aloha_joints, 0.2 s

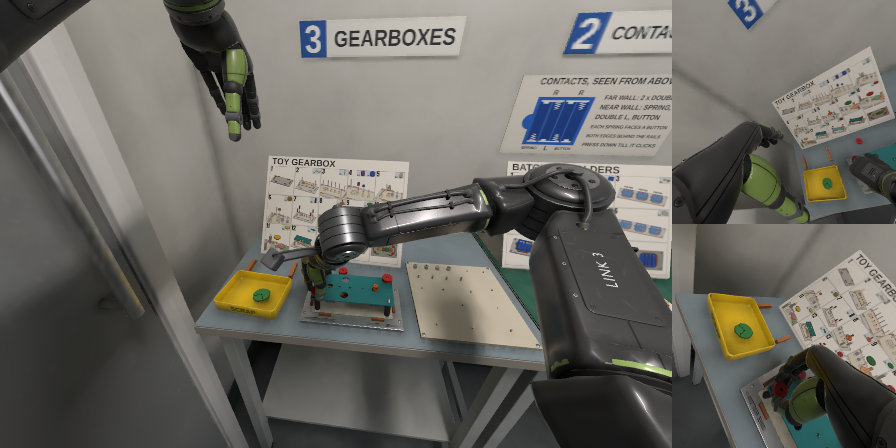R joints 117 47 -111 121 69 -72 80, 470 -165 62, -2 -2 -100, 100 -2 -2, 17, tips 15 31 124, 24 63 125, 6 63 125, -10 43 56, -22 42 51. L joints 132 -10 -82 31 96 -92 26, 523 -83 390, -1 0 -100, -94 34 1, 96, tips 15 12 123, 21 -106 124, 4 -106 125, -13 -107 121, -28 -104 102. Torso joints 257. Base. Camera 104 -41 444, 79 -37 -50, -42 -91 0
[2.301, -0.173, -1.424, 0.542, 1.681, -1.601, 0.461, 1.00, 0.015, 0.012, 0.123, 0.021, -0.106, 0.124, 0.004, -0.106, 0.125, -0.013, -0.107, 0.121, -0.028, -0.104, 0.102, 2.037, 0.818, -1.935, 2.117, 1.202, -1.254, 1.391, 0.17, 0.015, 0.031, 0.124, 0.024, 0.063, 0.125, 0.006, 0.063, 0.125, -0.010, 0.043, 0.056, -0.022, 0.042, 0.051, 0.257, 0.000, 0.000, 0.000]

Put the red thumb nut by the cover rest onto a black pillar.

[2.302, -0.173, -1.424, 0.543, 1.680, -1.601, 0.461, 1.00, 0.015, 0.012, 0.123, 0.021, -0.106, 0.124, 0.004, -0.106, 0.125, -0.013, -0.106, 0.121, -0.028, -0.103, 0.103, 2.019, 0.656, -1.919, 2.063, 1.234, -1.548, 1.867, 0.02, 0.018, 0.048, 0.119, 0.022, 0.055, 0.123, 0.006, 0.053, 0.121, -0.010, 0.043, 0.056, -0.022, 0.042, 0.050, 0.258, 0.000, 0.000, 0.000]
